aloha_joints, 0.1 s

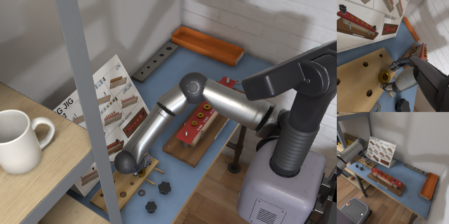R joints 105 2 47 85 98 85 -21, 479 -36 45, 0 0 -100, 9 -100 0, 43, tips 13 12 105, 20 68 105, 6 68 105, -8 34 55. Torso joints 808. Base. Camera 65 543 1113, 31 -59 -74, -88 -47 0
[1.836, 0.034, 0.815, 1.480, 1.717, 1.489, -0.366, 0.54, 0.013, 0.012, 0.105, 0.020, 0.068, 0.105, 0.006, 0.068, 0.105, -0.008, 0.034, 0.055, 0.808, 0.000, 0.000, 0.000]

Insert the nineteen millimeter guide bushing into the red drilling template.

[1.803, 0.024, 0.800, 1.459, 1.701, 1.470, -0.358, 0.43, 0.013, 0.016, 0.105, 0.020, 0.063, 0.105, 0.006, 0.063, 0.105, -0.008, 0.035, 0.055, 0.808, 0.000, 0.000, 0.000]
